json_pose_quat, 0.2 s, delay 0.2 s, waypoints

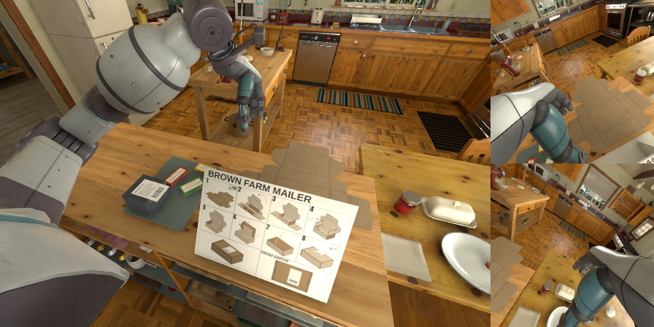R 688 -367 477, 0 0 -100, 100 0 0, 119, tips 21 -14 152, 30 130 154, 6 130 155. L 578 241 388, -17 -22 -96, -98 -8 19, 89, tips 22 -3 153, 30 -113 155, 6 -113 154. Base. Head 26 43. Camera 115 36 686, 66 32 -68, 44 -90 0
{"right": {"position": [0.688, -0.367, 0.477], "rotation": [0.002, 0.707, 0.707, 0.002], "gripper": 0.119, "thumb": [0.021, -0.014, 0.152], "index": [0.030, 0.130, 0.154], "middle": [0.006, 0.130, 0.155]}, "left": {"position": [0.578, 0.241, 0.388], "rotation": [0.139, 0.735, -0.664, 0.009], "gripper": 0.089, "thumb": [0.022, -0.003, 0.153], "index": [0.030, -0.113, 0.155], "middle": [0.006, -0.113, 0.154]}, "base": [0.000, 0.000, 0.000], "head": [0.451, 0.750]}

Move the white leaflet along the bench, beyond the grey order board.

{"right": {"position": [0.686, -0.366, 0.475], "rotation": [0.000, 0.707, 0.707, 0.000]}, "left": {"position": [0.551, 0.206, 0.368], "rotation": [0.249, 0.745, -0.619, 0.017], "gripper": 0.057, "thumb": [0.022, -0.020, 0.153], "index": [0.030, -0.095, 0.155], "middle": [0.006, -0.095, 0.154]}}
